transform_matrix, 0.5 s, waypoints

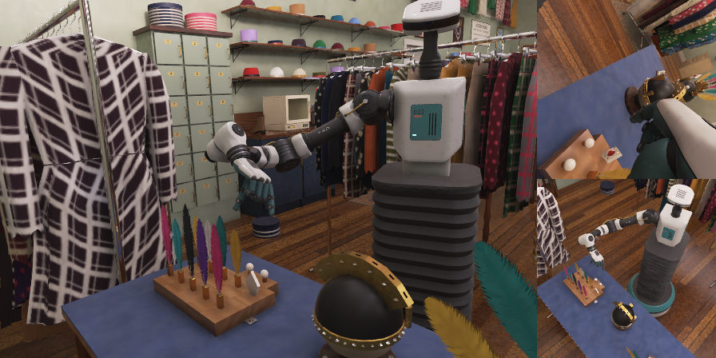R 466 -396 214, 34 -3 -94, 9 100 0, 72, tips 15 -12 123, 15 105 124, 6 43 75, -10 40 66, -21 39 60. Base. Camera 1302 96 506, -86 -46 -21, -46 89 -5
matrix: -0.937 0.086 0.340 0.466 0.081 0.996 -0.031 -0.396 -0.341 -0.001 -0.940 0.214; gripper: 0.072; thumb: 0.015 -0.012 0.123; index: 0.015 0.105 0.124; middle: 0.006 0.043 0.075; ring: -0.010 0.040 0.066; little: -0.021 0.039 0.060
base: 0.000 0.000 0.000

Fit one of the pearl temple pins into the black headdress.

matrix: -0.937 0.035 0.349 0.468 0.033 0.999 -0.012 -0.399 -0.349 0.000 -0.937 0.199; gripper: 0.050; thumb: 0.015 0.002 0.124; index: 0.015 0.086 0.125; middle: 0.006 0.044 0.075; ring: -0.010 0.040 0.067
